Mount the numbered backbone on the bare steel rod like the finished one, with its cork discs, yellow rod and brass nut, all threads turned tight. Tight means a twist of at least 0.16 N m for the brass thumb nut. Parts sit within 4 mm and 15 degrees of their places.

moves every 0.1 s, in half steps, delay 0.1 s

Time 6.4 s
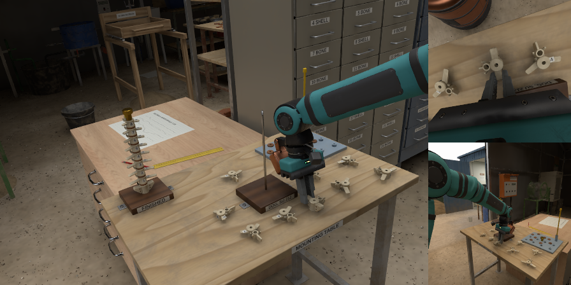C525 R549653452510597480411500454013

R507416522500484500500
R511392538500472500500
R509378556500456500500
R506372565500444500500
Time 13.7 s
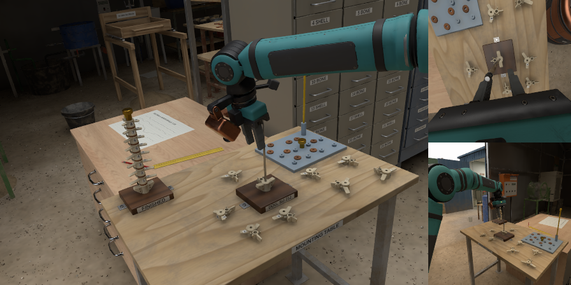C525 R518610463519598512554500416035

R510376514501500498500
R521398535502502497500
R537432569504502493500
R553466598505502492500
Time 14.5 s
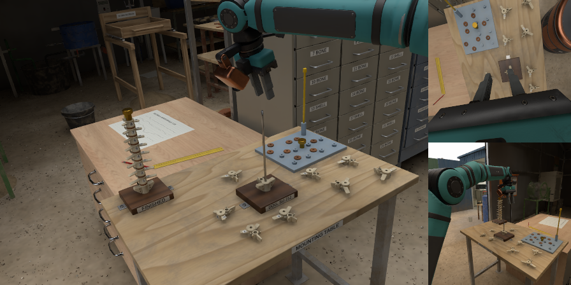C525 R529587483524596515554500416035

R564616574509492489500
R563624565508490491500
R563626557508490491500
R563628553507492490500
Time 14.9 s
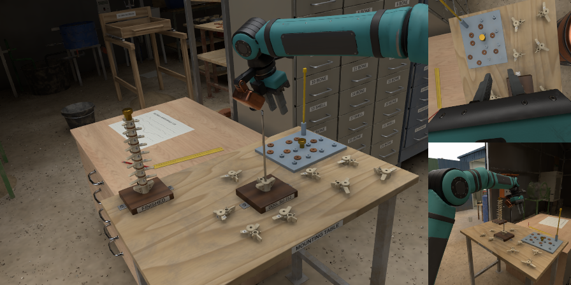C525 R540606498530593520557500418035

R562628551508492489500
R559628548507492490500
R550620543509492492500
R539606535506494495500
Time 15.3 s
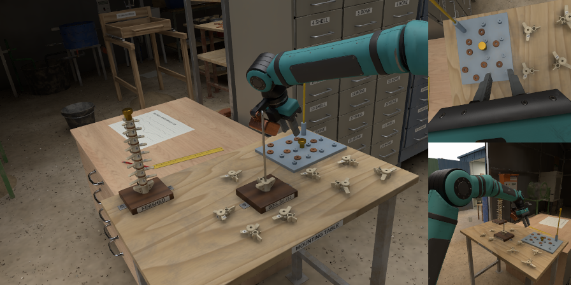C525 R550629507534590526561499421035

R525582523504496495500
R514556514
R508530506501498498500
hold
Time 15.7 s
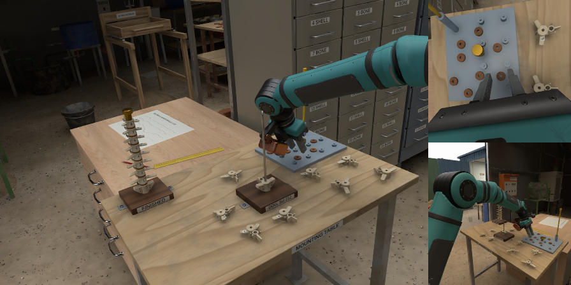C525 R556645513536589529563499422035

hold
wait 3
R500496497
R498496496
hold
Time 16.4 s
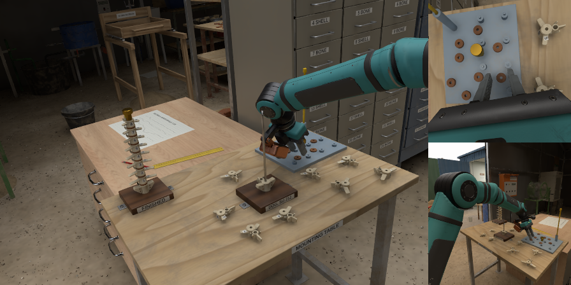C525 R556647513536588530564500423035

hold
hold
R501506498
R501516498
R501522498
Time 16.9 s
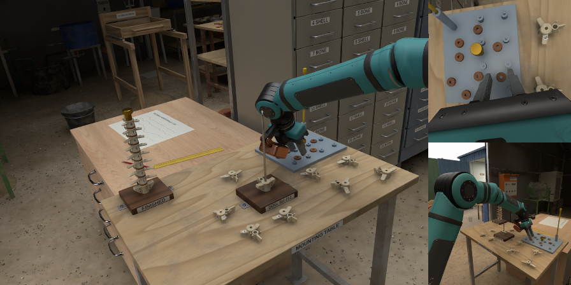C525 R556647513536588530564500423035

R501520498
hold
R501502498502500501497
R501498498
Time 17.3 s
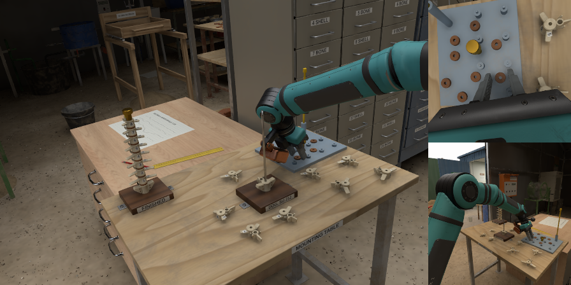C525 R556651513536588530564500423035

R501498498500500500497
R501498498
R501498498500500500497
hold
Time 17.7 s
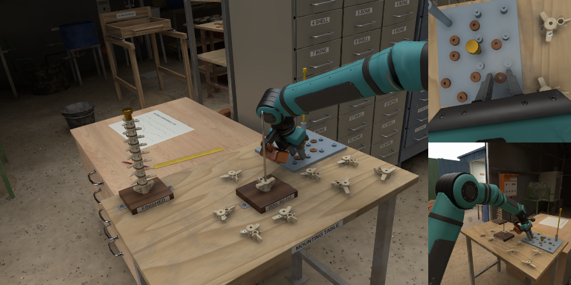C525 R556651513536588530564500423029

R501496498500500500497
hold
R501498498500500500497
hold
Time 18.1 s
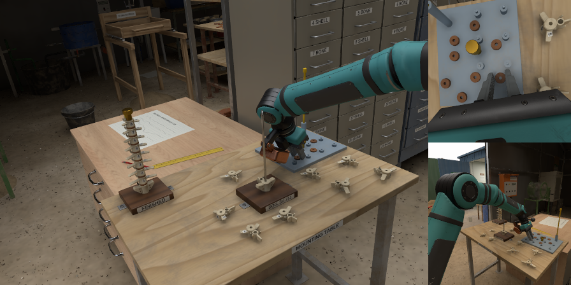C525 R556651513536588530564500423023

R500494497
R498474496
R492446494
R483412486
R471386479500500503500
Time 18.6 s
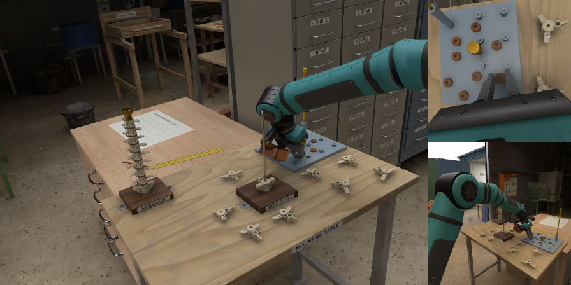C525 R555646512536588530564500423023

R459370471500502503500
R453362466500502503500
R448364460500502503500
R446366456
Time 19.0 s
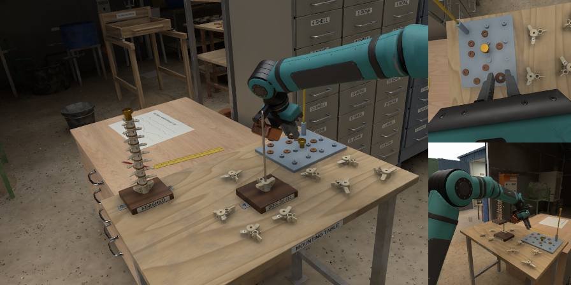C525 R549627508535589529563501422023

R447366454500500503500
R449366451502496504500
R451376437502492504500
R450390415502486501500
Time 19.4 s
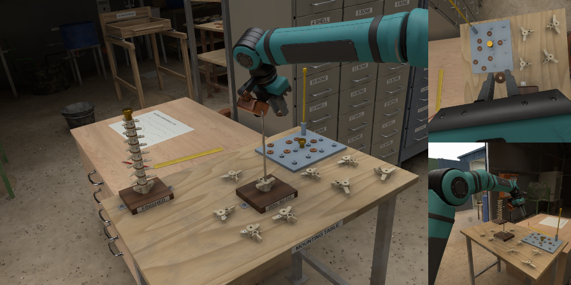C525 R540604501533589530563502423023

R450414395503482500500
R448438383504480498500
R454462383504480498500
R460478395501482499500
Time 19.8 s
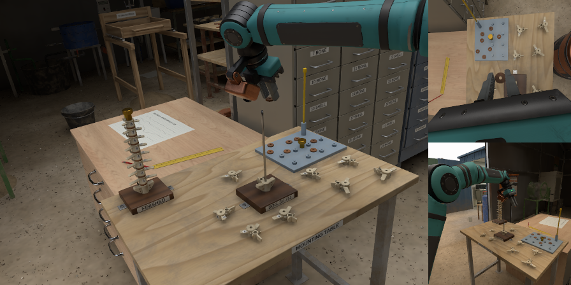C525 R531588485530589534570504429023

R471494420501486499500
R482502447500490500500
R491504471
hold
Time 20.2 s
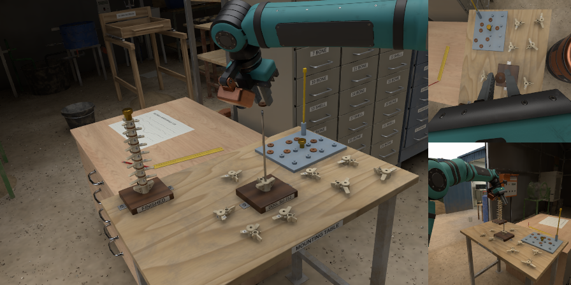C525 R525586470528588538577504436023

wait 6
R503498500
hold
hold
R503502500
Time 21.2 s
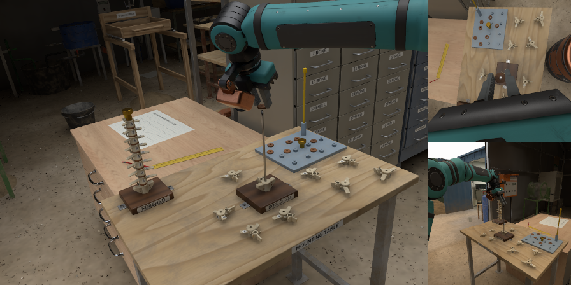C525 R524587468527588538577504437023

R503506500
R503508500
R502510499
R503510497
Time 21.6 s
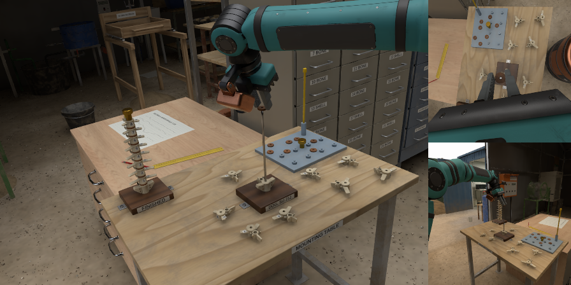C525 R524588468527588538577504437023

R503510497
hold
hold
hold
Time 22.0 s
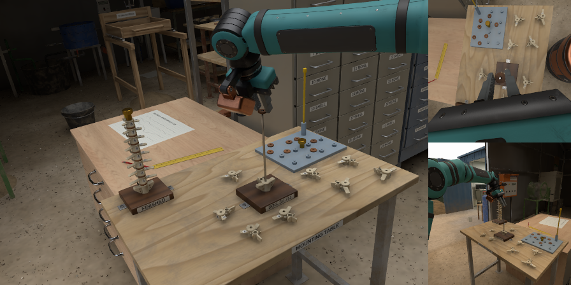C525 R524590468527588538577504437023

hold
R503514500500500500496
R503534500
R503568500
R502596499
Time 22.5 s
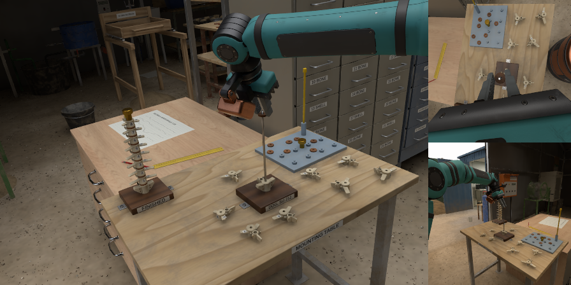C525 R524594468527588538577504437023

R502618499
R502628499
R502632499
R502632499
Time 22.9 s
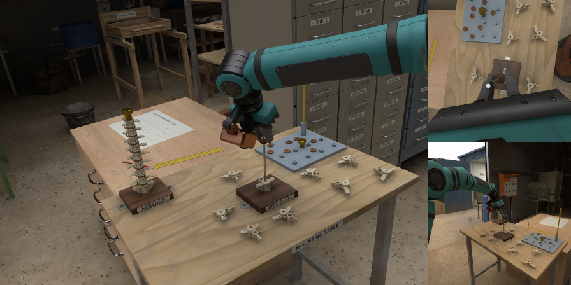C525 R524614468527588538577504437023

R502626499
R502612499
R502584499
R502556499
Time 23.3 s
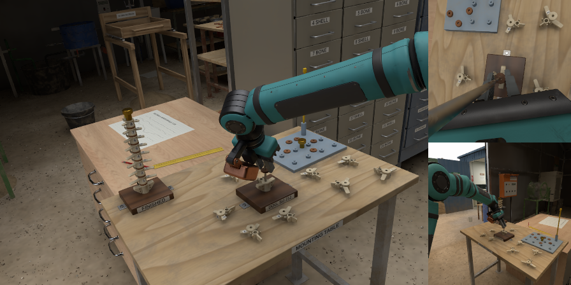C525 R524636468527588538577504437023

R502528499
hold
hold
hold
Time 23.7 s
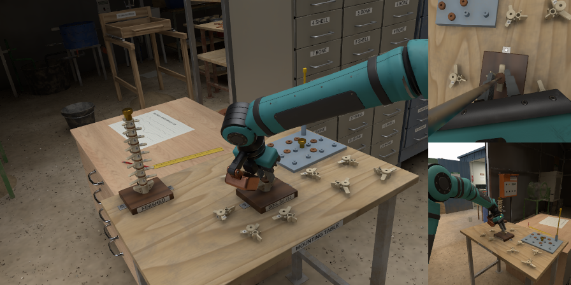C525 R524641468527588538577504437023

R503498500500500500510
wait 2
R502498499
R500494497
R491480486
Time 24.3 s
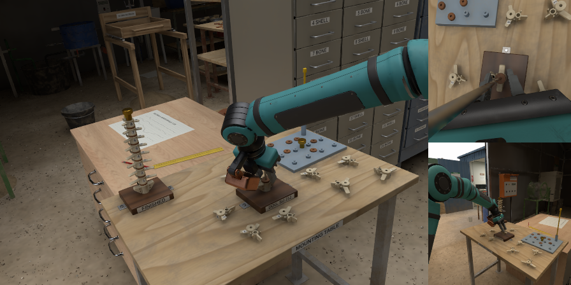C525 R525641468527588538577504437033

R484464474
R491460451497496503500
R510464433494494505500
R550472431489492509500
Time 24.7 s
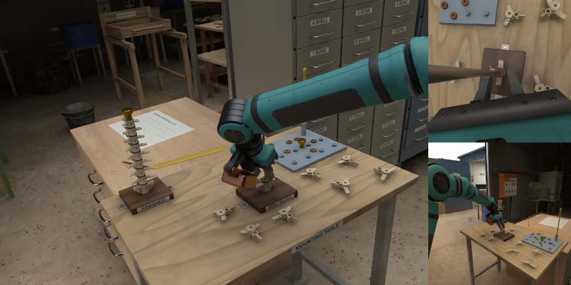C525 R522637464527589538578504437033

R587480446486492508496
R618490477486494508500
R637498502488496507500
R645508522489498506500
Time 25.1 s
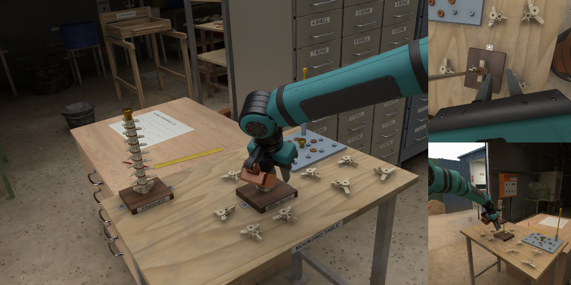C525 R534634455521592533580503441029

R647514531491498504500
R647516536490498503500
R646518538491500501500
R646520538491500501500
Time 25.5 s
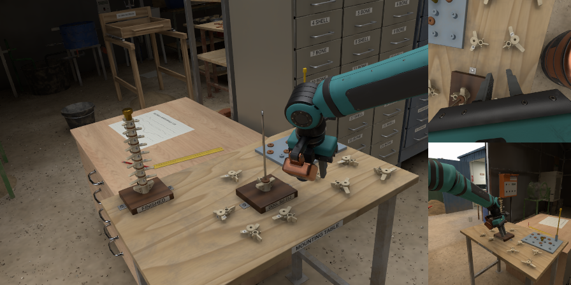C525 R559636459517595528581502442029

R644524540492500503500
R644526540492498503500
R641528539492498503500
R629528533492498503500
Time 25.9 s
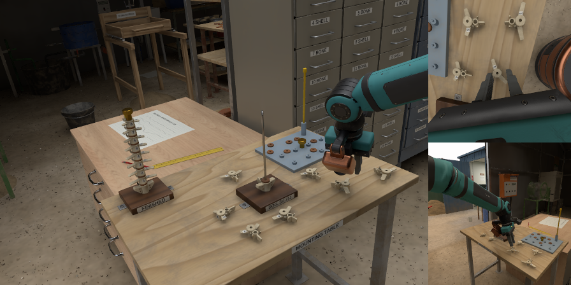C525 R584641466515596523582501442029

R613528528495498503500
R584524519497500502500
R558518513498500501500
R531512506
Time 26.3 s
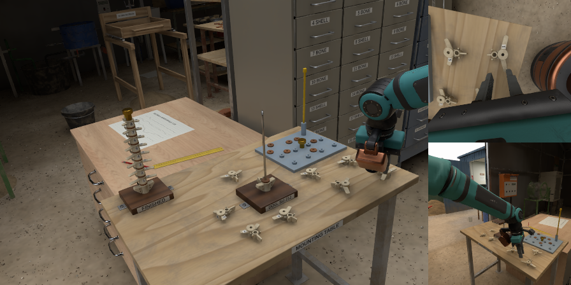C525 R604646472513597519582500443029

hold
hold
hold
hold
hold
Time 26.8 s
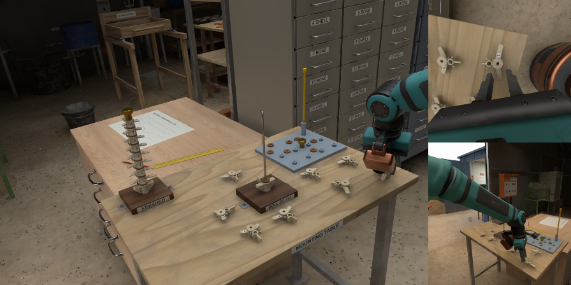C525 R608647473513597518582500443029

R499498498
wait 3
R499510498500498500500
R498524497
R498534497
R499532496
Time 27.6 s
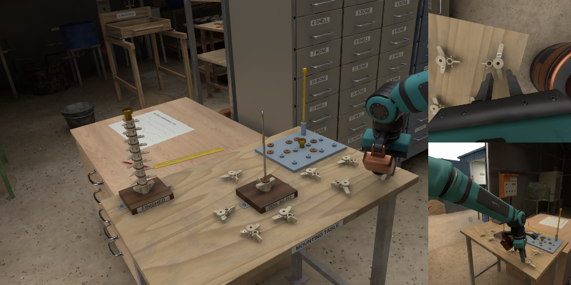C525 R608649473513597518583500444029

R501520497
R501508497500500500471
hold
hold
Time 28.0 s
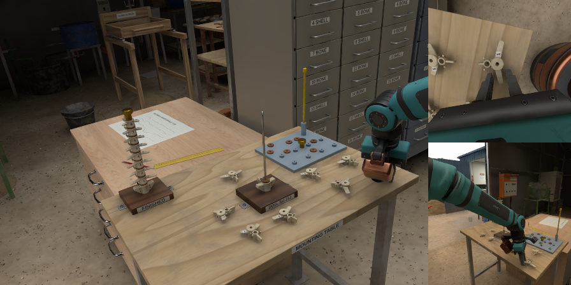C525 R608654472513597518583500444011

hold
R499494498
R490474500
R476452497
R447426493500504500500
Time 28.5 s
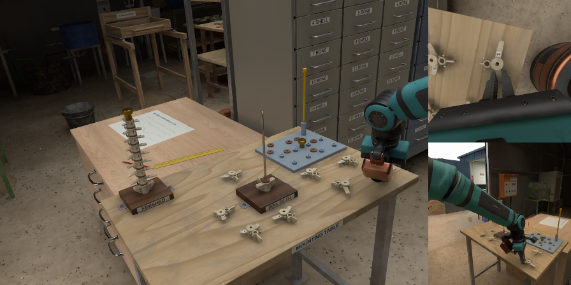C525 R607653473513597518583500444011

R419408488500506500500
R399396480500508500500
R393390473501508502500
R389390469501508502500
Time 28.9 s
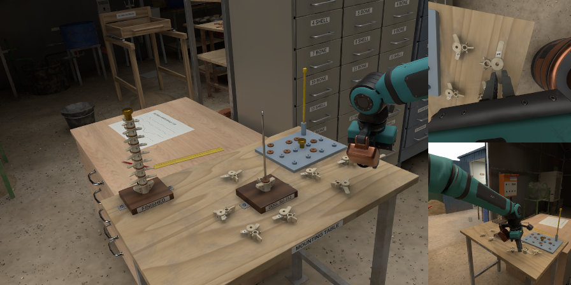C525 R595639471514597518581499441011

R387392469500508500500
R387394468500508500500
R389394468500508500500
R387394465500508500500
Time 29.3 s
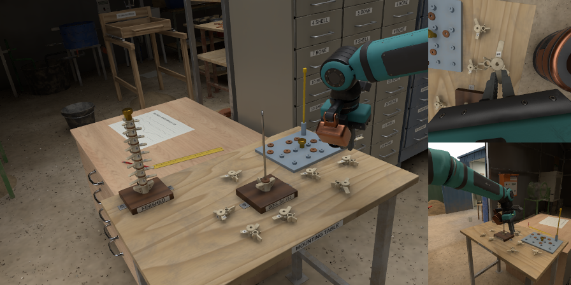C525 R576620466515597518578500437011

R384398466498508501500
R377408473498508501500
R371414482500508500500
R364424495500506500500
